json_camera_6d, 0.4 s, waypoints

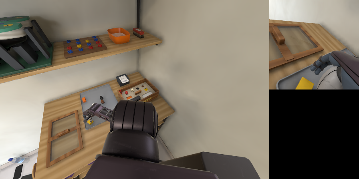R -366 237 710, -13 80 58, -84 -40 36, 44, tips 12 11 104, 20 68 105, 6 68 105, -8 34 55, -18 33 50. Base. Head -83 49. Camera 754, 0 -66 -75
{"arm": {"position": [-0.366, 0.237, 0.710], "rotation": [-0.519, 0.444, -0.731, -0.844, -0.399, 0.357], "gripper": 0.044, "thumb": [0.012, 0.011, 0.104], "index": [0.020, 0.068, 0.105], "middle": [0.006, 0.068, 0.105], "ring": [-0.008, 0.034, 0.055], "little": [-0.018, 0.033, 0.050]}, "base": [0.000, 0.000, 0.000], "head": [-1.448, 0.849]}

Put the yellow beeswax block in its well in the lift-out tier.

{"arm": {"position": [-0.366, 0.262, 0.738], "rotation": [-0.524, 0.437, -0.732, -0.840, -0.409, 0.357], "gripper": 0.045, "thumb": [0.012, 0.011, 0.104], "index": [0.019, 0.068, 0.105], "middle": [0.006, 0.068, 0.105], "ring": [-0.009, 0.034, 0.055], "little": [-0.018, 0.033, 0.049]}, "base": [0.000, 0.000, 0.000], "head": [-1.448, 0.849]}
